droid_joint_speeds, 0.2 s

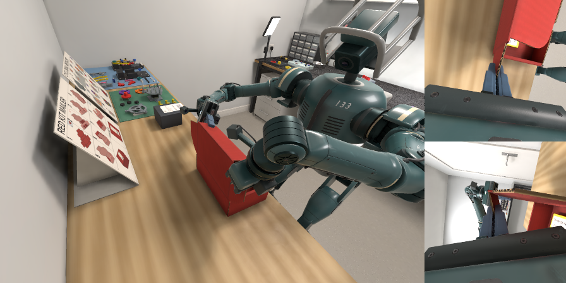R joints 62 51 -60 96 -17 28 -15, 555 -89 204, 36 92 14, 37 0 -93, 2. L joints 100 23 -80 50 -72 98 -58, 594 139 169, -3 -37 -93, -100 1 2, 2. Torso joints 243. Base. Camera 826 374 535, -42 -69 -59, -87 48 5

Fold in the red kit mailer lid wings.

[-0.38, -0.24, 0.41, -0.21, -0.04, 0.28, -0.80, 1.00, 0.00, 0.00, 0.00, 0.00, 0.00, 0.00, 0.00, 1.00, 0.000, 0.000, 0.000, 0.00]
